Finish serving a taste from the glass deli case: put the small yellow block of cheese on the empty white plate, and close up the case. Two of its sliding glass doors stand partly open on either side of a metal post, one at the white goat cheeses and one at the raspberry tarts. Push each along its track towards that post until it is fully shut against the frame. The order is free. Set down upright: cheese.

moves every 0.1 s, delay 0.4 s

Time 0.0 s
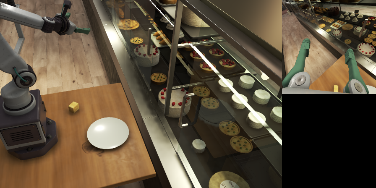C540 R431623513529536588579542456100

hold
R500502501498499498500
R500506503494497495500
R501511506487493488500
R502517509481489481500
R502522511477486476500
R502524511476484473500
R503525510476482471500
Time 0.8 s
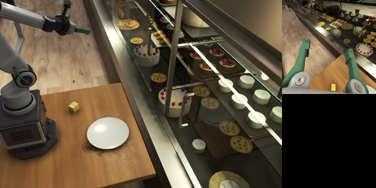C540 R431625514529541587583535456100

R503525509476481471500
R503524508477479470500
R502524507478478470500
R502524506480478472500
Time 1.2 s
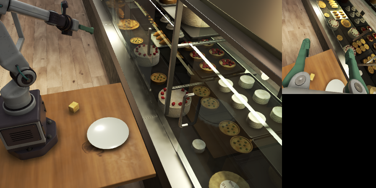C540 R432634519529559575595488472100

R502521505483478475500
R502519503484479477500
R501517502486481480500
R501516501489483484500
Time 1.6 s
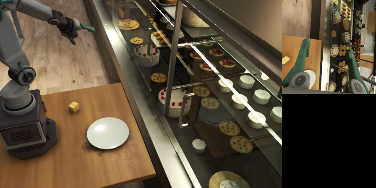C540 R433645523536569563582445513100

R501515501490484486500
R501516501490482485500
R500519500488477482500
R500522499486473480500
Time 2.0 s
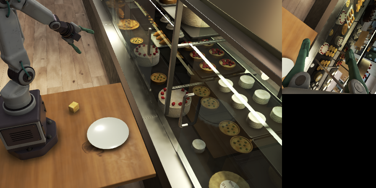C540 R434652524541570558552430549100

R500524498486470480500
R500526497486468482472
R499528496487466483500
R498529493487465484500
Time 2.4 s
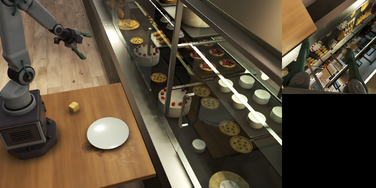C540 R434660525540570559515432572100

R497529490489464486500
R496530488491463489500
R495530486493463491500
R495530484495464493500
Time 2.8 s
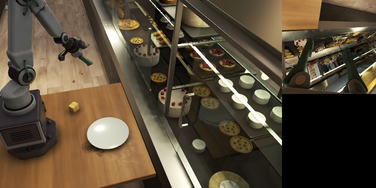C540 R433672523530573561461451578074

R495529482497463494500
R495529479499463495500
R494528477501463495500
R493527476503463495500
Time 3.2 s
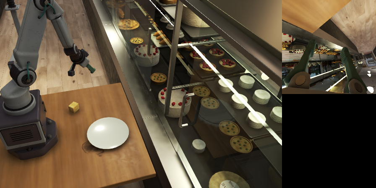C540 R432685518508577563418470548072

R494526474504464495500
R494526472505464495500
R493525471507463495500
R493525469508463495500
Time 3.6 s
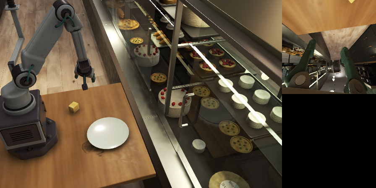C540 R429697509480578559403478497072

R494523469508465495500
R495521471507467495500
R496515478505475496500
R497510485504484498500
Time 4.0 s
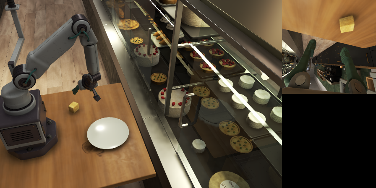C540 R426709496456575549418488445072

R498505492502492499500
hold
hold
R497504503
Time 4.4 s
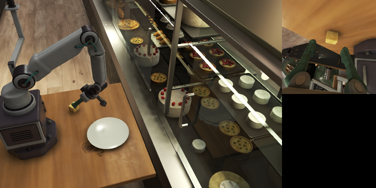C540 R424716485443574535448500415072

R492510505
R486517508
R482522510
R482523509500499500500
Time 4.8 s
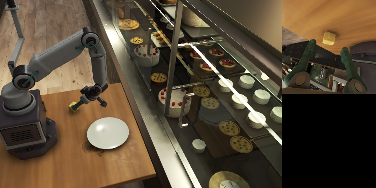C540 R424717484442574533451501413072

R484520507
R489514506
R492509504
R497505502
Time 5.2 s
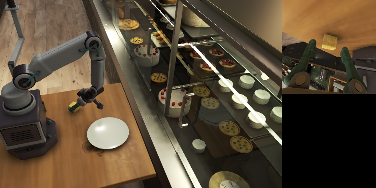C540 R417725488441574533451501413072

hold
R500500500
R500499500500500500470
hold
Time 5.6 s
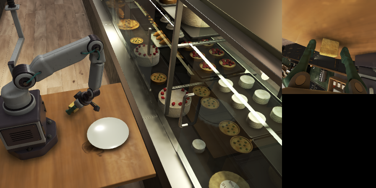C540 R413731490441574533452501412072

R500500500
hold
R500500500
R501496500
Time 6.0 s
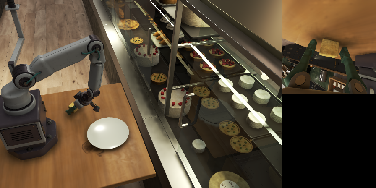C540 R413731491441574533452501412062

R501491499
R502483498
R503478497
R503481498
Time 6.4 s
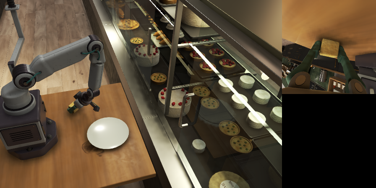C540 R413731491441574533452501412044

R502487499
R501494499
hold
hold
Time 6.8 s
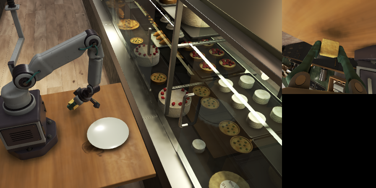C540 R414723490442574533452501412044

hold
R503499498500504500500
R508498495500510501500
R514497490500518501500
R520496485500525501500
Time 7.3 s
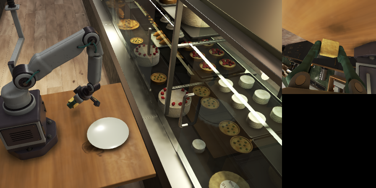C540 R414721489441574533452501412044

R524495482500530501500
R526496480499531501500
R528497479499532500500
R528498479499532500500
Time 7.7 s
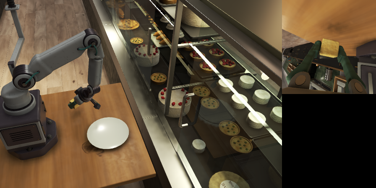C540 R418721487446574541439500420044

R528499479500532500500
R528500478500532500500
R528500478499532501500
R529500478499532501500
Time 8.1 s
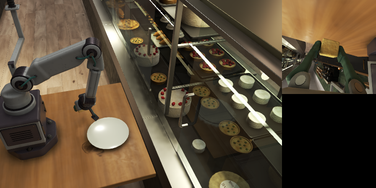C540 R429719478470573561410499456044

R528501479500532501500
R526503480500533501500
R525506481500533501500
R524508481499532500500
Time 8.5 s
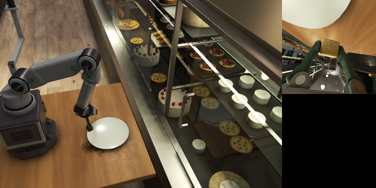C540 R441719468501573568400499503044

R525512479498529499500
R524515479497525499500
R519515483498516499500
R513514488
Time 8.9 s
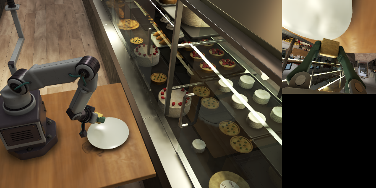C540 R453720459532573560414497550044

R506512493
R502509498500500500500
R500505500
hold
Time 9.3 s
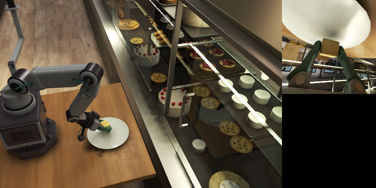C540 R462726451552574543437499577044

hold
R500501500500500500524
hold
hold
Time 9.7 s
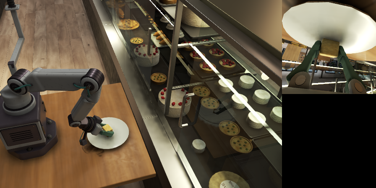C540 R464730449552574542437500578044

hold
hold
hold
R500496500
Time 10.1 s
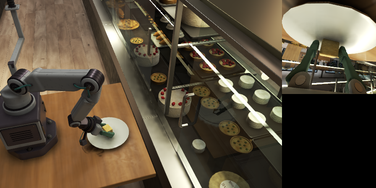C540 R464730449552574542438500578065

R500488500
R502476499499500500500
R506463497496500498500
R516457491491500495500
R530460483485501492500
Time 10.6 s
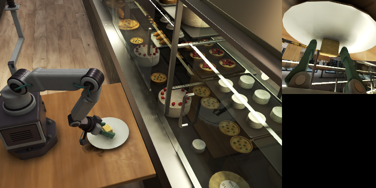C540 R464729449552574542438500578068

R539465478481503490500
R542466477481505490500
R542466476483506492500
R542466475486508494500
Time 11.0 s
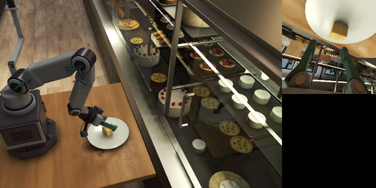C540 R469713446556575535438511578068

R541467475489511495500
R540468475492512496500
R540468474496513498460
R540468474501514500460
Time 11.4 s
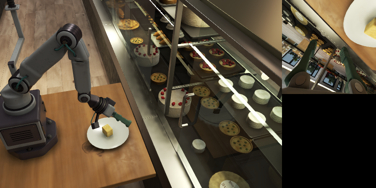C540 R487698435567574510447538575068

R538470474505514501460
R535472474509512501460
R530477477510510501463
R521484482509507500500
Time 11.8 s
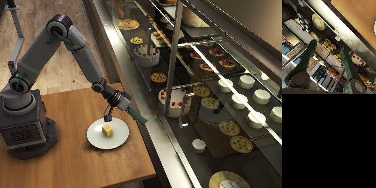C540 R504684424569571490463547580064

R514490489507503500500
R511492492507501499500
R511492492507501499500
R510492492506501499500
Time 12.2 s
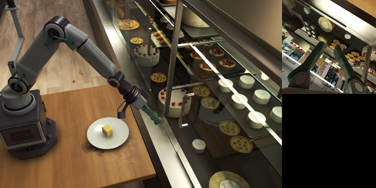C540 R518672413566574488476536590028

R510493492506501500500
R511493491507501500500
R517490489511500499500
R526487485516498497500
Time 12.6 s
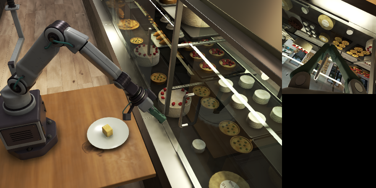C540 R523669409566575494478526594000

R532486487517497497500
R533491501510498498500
R529497515
R516499521501500499500
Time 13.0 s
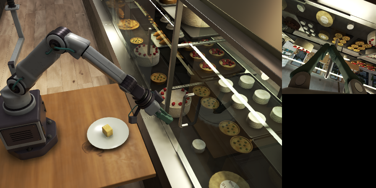C540 R529665404567574505479513597000

R502499523
R493499529
R490499536500498500500
R485500554501495501500
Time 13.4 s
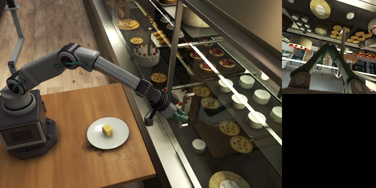C540 R542662406568571516477501597000

R483500563501495502500
R482500565500495502500
R482500564500495501500
R482500564500495501500
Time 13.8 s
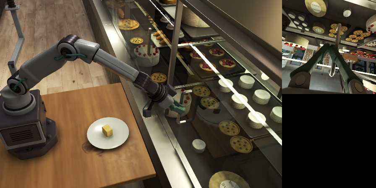C540 R539662418569571516476501597000

R482500564500494501500
R483500561500494501500
R485500554500495501500
R489500540
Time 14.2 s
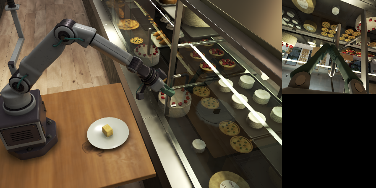C540 R532662442567572520471501596000

R493500528500497500500
R496500518
R497500515
R498500512
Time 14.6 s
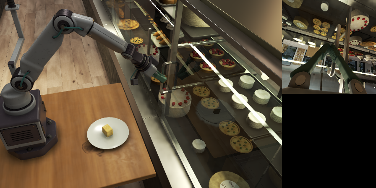C540 R526662465565572523465501594000

R498500510
hold
hold
R496500501501500501500
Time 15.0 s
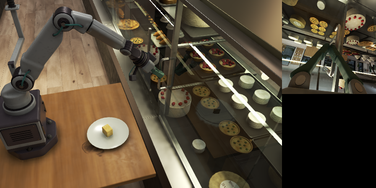C540 R524662471565572524464501593000

R491500494501502503500
R475499492500504506500
R462498497499504507500
R465499519499501506500
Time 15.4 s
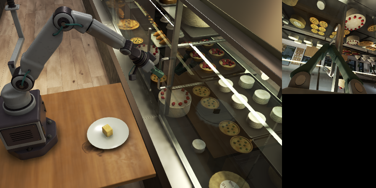C540 R524662471565572524464501593000

R477499539499497504500
R484499550500495502500
R487498553500494501500
R488499554500495500500
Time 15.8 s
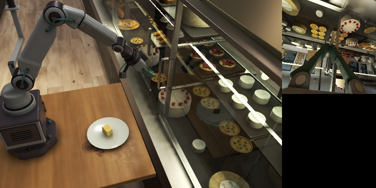C540 R512661470560577521469498595000

R489498554500496500500
R489499554500496500500
R490499553500497499500
R491499554500498498500
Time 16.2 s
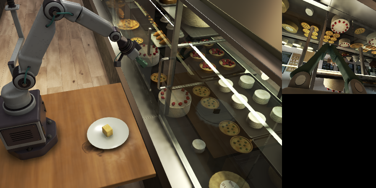C540 R506661492556579525462498592000

R492499554501499497500
R493499554501501496500
R493499555501502494500
R494499555502503493500
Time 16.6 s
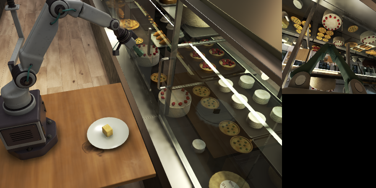C540 R501660516556578527457499590000

R496499554504504492500
R502499552505506490500
R510500547505506490500
R522500530504504494500
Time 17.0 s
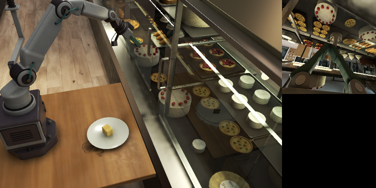C540 R499660540561574527459501591000

R531500510503501497500
R526500494
R516500482
R512499472499501502500
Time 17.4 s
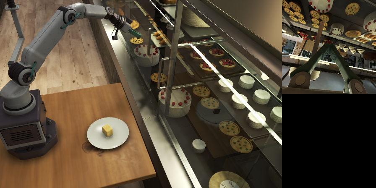C540 R501660561572564525466501594000

R513499463498502504500
R518499448497504505500
R519498443497505505500
R520498442498505504500
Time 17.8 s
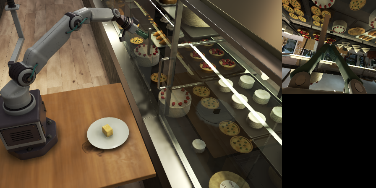C540 R510660558573563527466499594000

R520498443499505503500
R519499443499505502500
R518499446500504501500
R514499458500504500500
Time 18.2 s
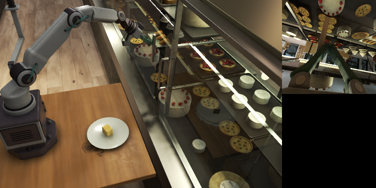C540 R515660538570569521471500596000

R510499471
R506499482
R505499485
R504499489500502500500
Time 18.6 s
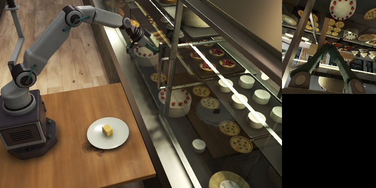C540 R522660516569570518476499597000

R503499490
hold
hold
R499499495499500500500
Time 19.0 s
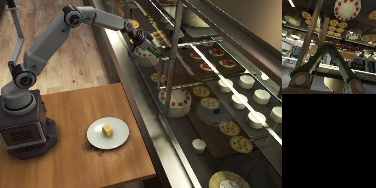C540 R524660510569570517477499597000

R493499500500499501500
R478499502500497502500
R462499504500495503540
R454498499500495504540
R451497494500495505540
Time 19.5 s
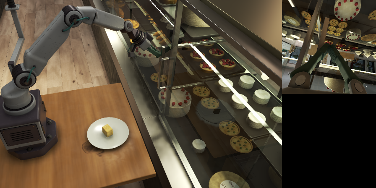C540 R524660510569570517476500597000

R453493491500495503540
R458490491501496502540
R469491493501497501540
R480494495501498501530
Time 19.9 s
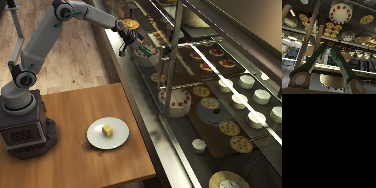C540 R510659511565572522470498596017

R490497498
hold
hold
hold
